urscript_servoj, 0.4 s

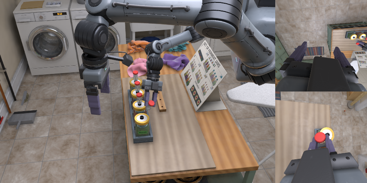R joints 39 37 -57 99 -65 -16 12, 441 -60 212, 5 55 -83, 89 35 29, 29. L joints -34 147 27 78 -79 47 114, 527 419 606, 0 0 -100, 0 -100 0, 94. Torso joints 713. Base. Camera 297 1054 1121, 15 -79 -59, -99 -16 -3
servoj([0.6883, 0.6451, -0.9962, 1.7206, -1.1303, -0.2726, 0.2035]) # right
rq_move(176) # right
servoj([-0.5902, 2.5583, 0.4798, 1.3615, -1.3737, 0.8284, 1.9853]) # left
rq_move(0) # left
set_torso([0.713])
set_base([0.000, 0.000, 0.0000])

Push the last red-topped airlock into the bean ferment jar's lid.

servoj([0.7344, 0.5015, -0.9178, 1.3124, -1.1955, 0.1597, 0.2782]) # right
rq_move(255) # right
